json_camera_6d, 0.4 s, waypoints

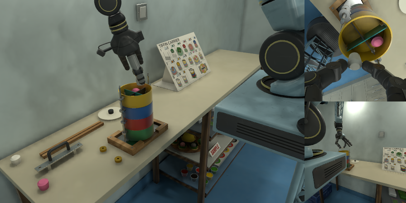R -48 -96 887, 33 78 53, -23 -47 85, 27, tips 0 -27 176, 30 112 166, 0 23 178, -30 113 166. Base. Camera 592, -4 -89 -45
{"arm": {"position": [-0.048, -0.096, 0.887], "rotation": [-0.916, 0.400, -0.029, -0.234, -0.473, 0.850], "gripper": 0.027, "thumb": [0.000, -0.027, 0.176], "index": [0.030, 0.112, 0.166], "middle": [0.000, 0.023, 0.178], "ring": [-0.030, 0.113, 0.166]}, "base": [0.000, 0.000, 0.000]}

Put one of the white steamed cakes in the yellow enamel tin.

{"arm": {"position": [-0.033, -0.084, 0.929], "rotation": [-0.923, 0.384, 0.010, -0.190, -0.479, 0.857], "gripper": 0.014, "thumb": [0.000, -0.025, 0.175], "index": [0.030, 0.113, 0.165], "middle": [0.000, 0.019, 0.177], "ring": [-0.030, 0.112, 0.167]}, "base": [0.000, 0.000, 0.001]}
